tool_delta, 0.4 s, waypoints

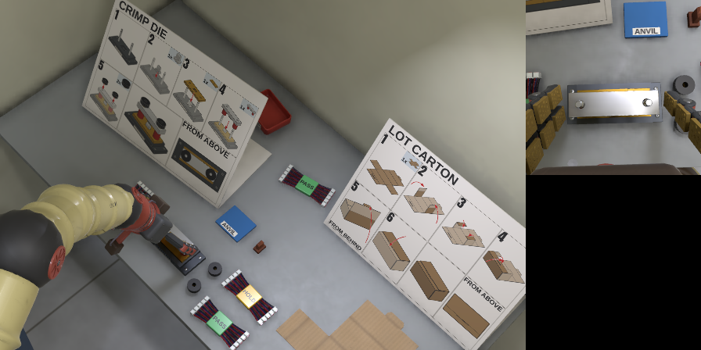R -95 1638 838, 30 91 30, 71 0 -70, 115. Base. Camera 2489, 5 86 51, 100 -6 0

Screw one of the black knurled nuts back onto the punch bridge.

R504520477501491481483
